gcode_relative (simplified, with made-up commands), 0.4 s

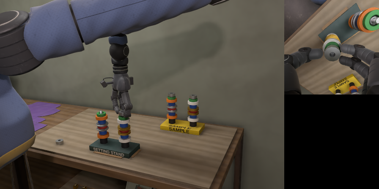R 542 -286 185, -1 0 -100, 72 69 -1, 36, tips 0 -30 158, 15 28 160, -15 28 160. Base. Camera -484 -818 612, 88 38 -29, 38 -92 -5

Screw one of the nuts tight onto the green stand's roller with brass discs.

G91 G1 X1.4 Y-0.2 Z-0.3 A0.4 B-0.5 C41.6 S35.9
